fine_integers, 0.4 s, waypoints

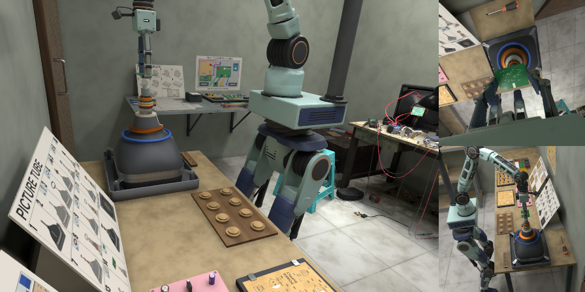R 469 -194 384, 0 1 -100, -4 -100 -1, 74. Base. Camera 688 789 480, -44 -83 -34, -89 45 6
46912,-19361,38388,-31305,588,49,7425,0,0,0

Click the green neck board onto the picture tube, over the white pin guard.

46946,-20190,37006,-31372,581,-10,6372,-7,-4,1
